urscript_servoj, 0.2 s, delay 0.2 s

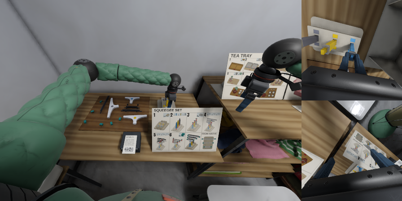R joints 105 79 -91 135 -79 97 2, 522 -375 383, 0 1 -100, -82 58 0, 110. L joints 88 21 -101 101 86 -79 -4, 711 -82 152, -1 0 -100, -100 -9 0, 17. Torso joints 698. Base. Camera 145 4 703, 73 8 -68, 11 -99 0
servoj([1.8308, 1.3711, -1.5889, 2.3486, -1.3731, 1.6957, 0.0323]) # right
rq_move(0) # right
servoj([1.5349, 0.3607, -1.7561, 1.7626, 1.4957, -1.3811, -0.0705]) # left
rq_move(215) # left
set_torso([0.698])
set_base([0.000, 0.000, 0.0000])

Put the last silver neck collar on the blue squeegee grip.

servoj([1.5246, 0.3589, -1.7611, 1.7587, 1.4842, -1.3742, -0.0701]) # left
rq_move(255) # left
set_base([0.000, 0.000, 0.0001])
